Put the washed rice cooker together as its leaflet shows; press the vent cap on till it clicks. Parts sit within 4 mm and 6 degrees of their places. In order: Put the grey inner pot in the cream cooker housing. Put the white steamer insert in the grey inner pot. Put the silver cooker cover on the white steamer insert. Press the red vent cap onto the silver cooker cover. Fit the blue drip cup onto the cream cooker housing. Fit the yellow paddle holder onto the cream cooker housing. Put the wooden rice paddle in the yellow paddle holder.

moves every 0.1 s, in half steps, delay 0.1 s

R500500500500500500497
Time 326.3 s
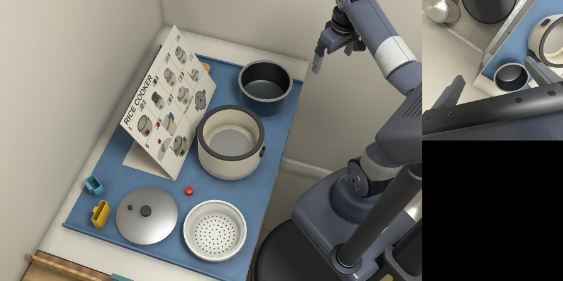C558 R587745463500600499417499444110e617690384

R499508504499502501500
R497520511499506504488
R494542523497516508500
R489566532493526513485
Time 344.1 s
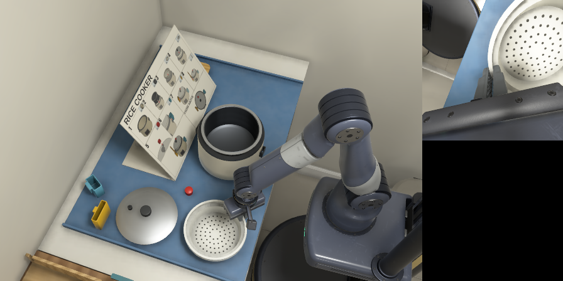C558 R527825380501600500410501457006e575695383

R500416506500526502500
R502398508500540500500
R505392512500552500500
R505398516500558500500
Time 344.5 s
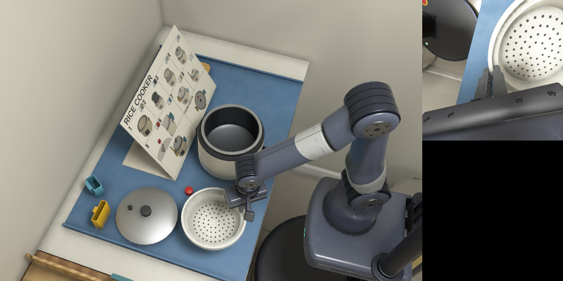C558 R527806381501600500402501479006e592690384

R505410520498558500500
R505418530498558500500
R508426542500558502500
R511442560502558502500
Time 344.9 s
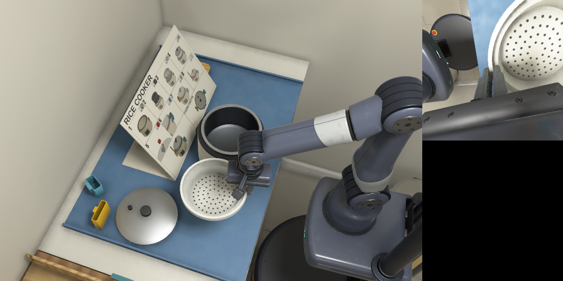C558 R528787386501600499403501522006e604689385

R511460574500558500500
R514478587500558500500
R517494595502556500500
R517506599502552500500
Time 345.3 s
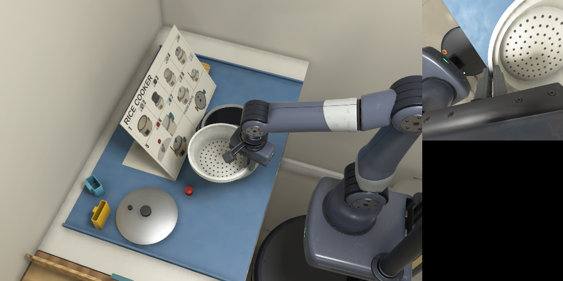C558 R530780400500600499418501557006e606689385

R517512595502544500500
R511514572502530500500
R506514544502516502500
R503510520502506502500
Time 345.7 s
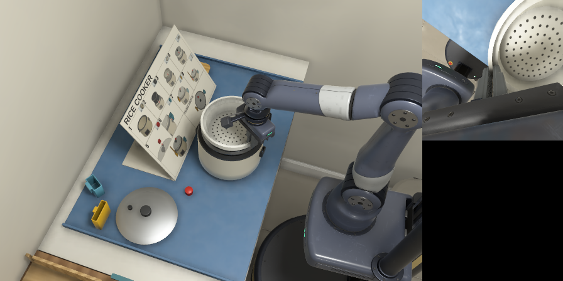C558 R532781419501600499442501581006e603689387

hold
hold
R500498500
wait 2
R496514500502500500500
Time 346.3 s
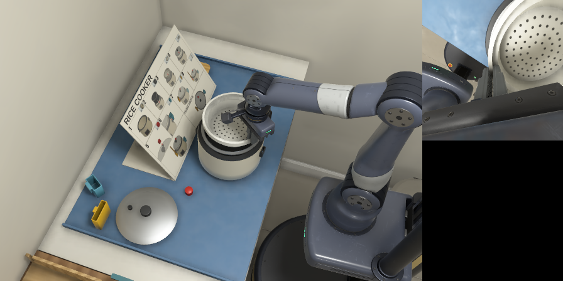C558 R533783422500600500444500583006e602689388

R494530500504500502500
R494544500
R498550500
R500540500
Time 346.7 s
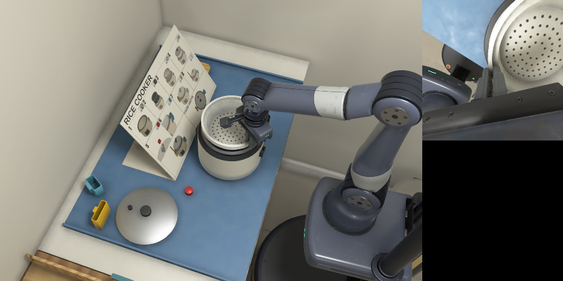C558 R532790421500600501444499583006e598690389

R502524500
R502510500
hold
hold
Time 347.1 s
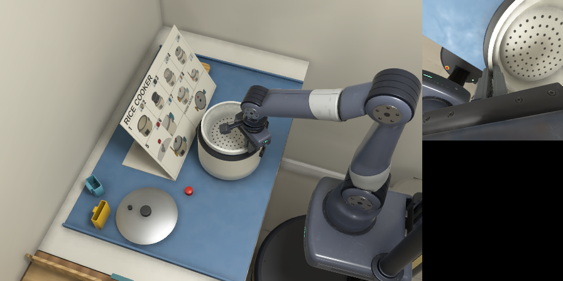C558 R532794421499600501444498583006e597690390

R500500500
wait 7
R500500500500500500514
hold
hold
hold
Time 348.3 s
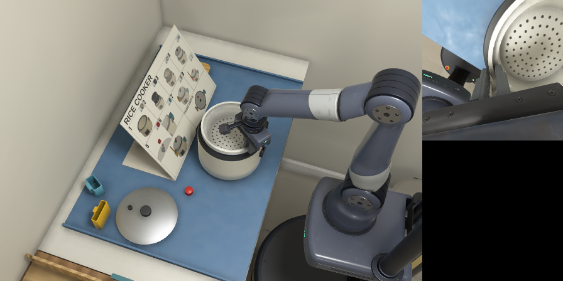C558 R531794421500600501444499583020e596690390

hold
hold
R502482500
R496466498500500500503
R469458487
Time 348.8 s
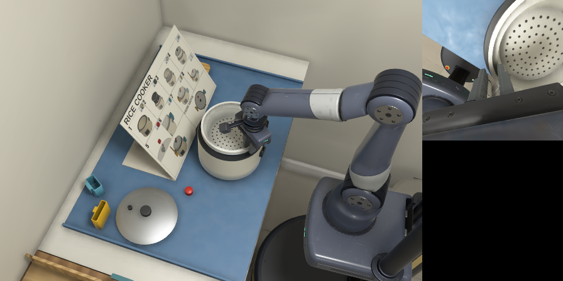C558 R531792421499600501444499583020e597690390

R439462475500502500507
R410488462500504500500
R394516455500506500507
R390536453498506500500
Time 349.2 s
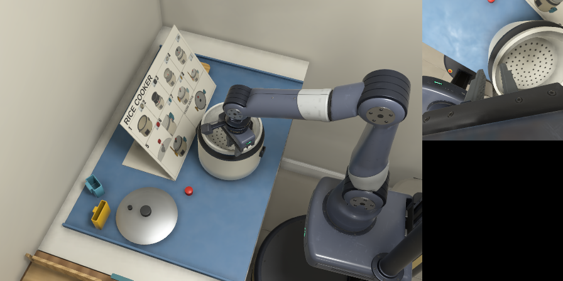C558 R514788413500600502446498584035e587692391

R388542451498506500508
R392546453498506500500
R392550453498508502507
R396552457500508502500
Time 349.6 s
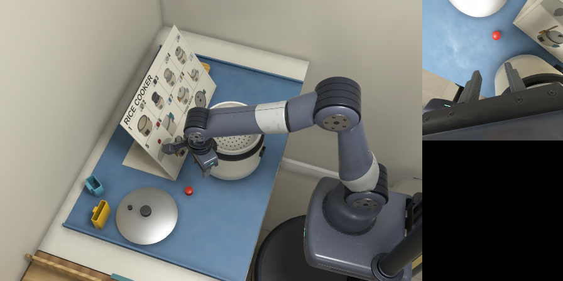C558 R490798402501600501450500587050e565700391

R394554455500506502506
R398558457498506502500
R400560459498506502505
R406560460500504502500
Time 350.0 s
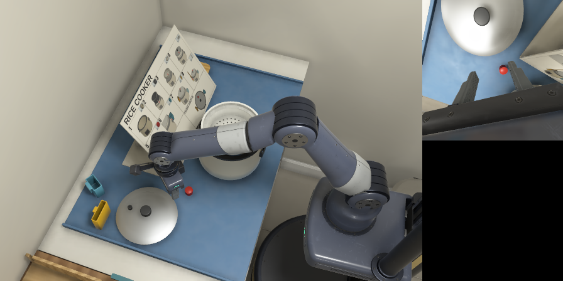C558 R468810392501600501454500589061e544715388

R414556464500504502500
R437542473
R459528484
R482512493
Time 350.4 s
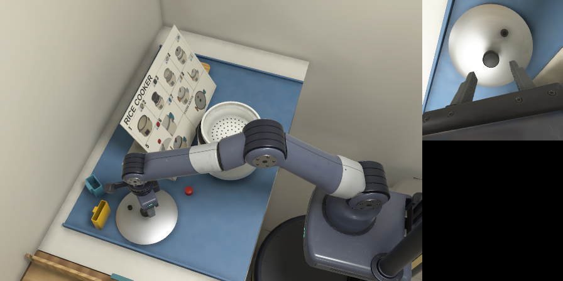C558 R454820385501600501456499590061e532729385

R496502500
hold
hold
hold
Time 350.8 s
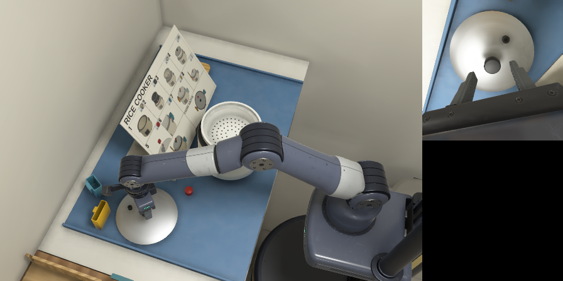C558 R453820385500600501456499590061e532730385

hold
hold
R504498502
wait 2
R502498502
hold
R502502502
R502512500
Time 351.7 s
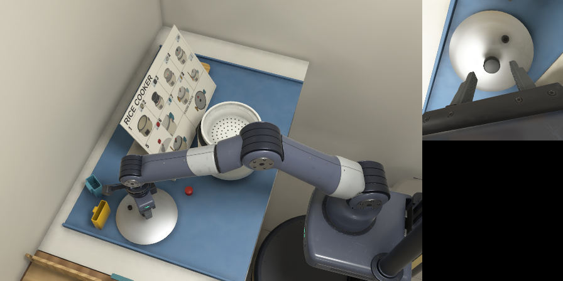C558 R453820386500600501456499590061e532730385

R504526500498500498500
R504536498
R502538500
R502528500
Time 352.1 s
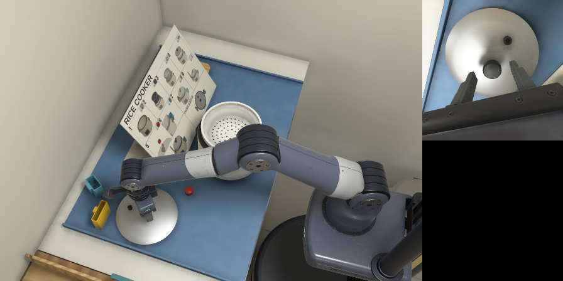C558 R453827385501600500456500590061e530732385

R502514500
hold
hold
R502498502
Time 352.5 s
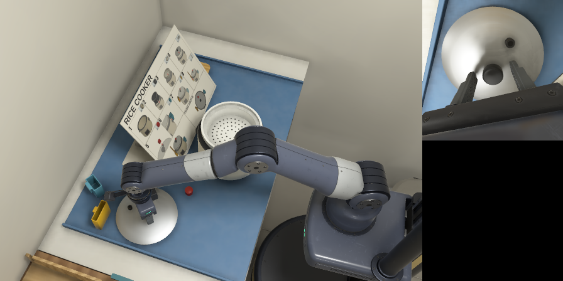C558 R453830385501600500456500590061e529734385

hold
R502498502500502500460
R502498500500502500460
R502498500500500500460
R502498502500500500460
R502498502500500500460
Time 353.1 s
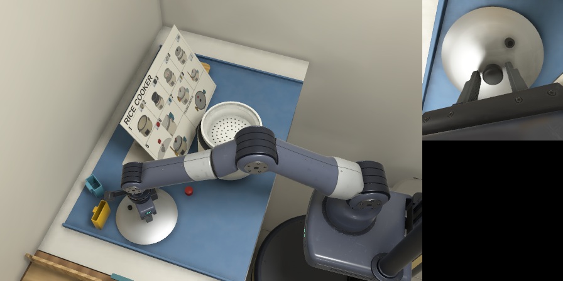C558 R453830385501600500456500590037e529734385

R502498502500500500467
hold
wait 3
R502482502
R504462502500498500500
